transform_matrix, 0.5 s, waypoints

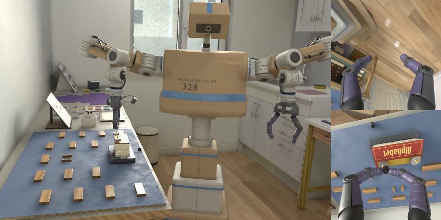R 287 -369 127, 1 0 -100, 99 14 1, 10, tips 0 -14 130, 0 13 130. L 343 316 151, 0 0 -100, 51 86 0, 68, tips 0 43 146, 0 -42 147. Base. Camera 1571 -21 518, -97 -10 -22, -11 99 3
right matrix: -0.137 0.991 0.009 0.287 0.991 0.137 0.002 -0.369 0.001 0.009 -1.000 0.127; gripper: 0.010; thumb: 0.000 -0.014 0.130; index: 0.000 0.013 0.130
left matrix: -0.863 0.505 0.003 0.343 0.505 0.863 0.000 0.316 -0.002 0.002 -1.000 0.151; gripper: 0.068; thumb: 0.000 0.043 0.146; index: 0.000 -0.042 0.147
base: 0.000 0.000 0.000

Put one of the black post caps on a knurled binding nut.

right matrix: -0.136 0.991 0.001 0.282 0.991 0.136 -0.003 -0.373 -0.003 0.001 -1.000 0.126; gripper: 0.000; thumb: 0.000 -0.010 0.127; index: 0.000 0.005 0.126
left matrix: -0.863 0.505 0.003 0.344 0.505 0.863 0.001 0.316 -0.002 0.002 -1.000 0.150; thumb: 0.000 0.042 0.146; index: 0.000 -0.043 0.147
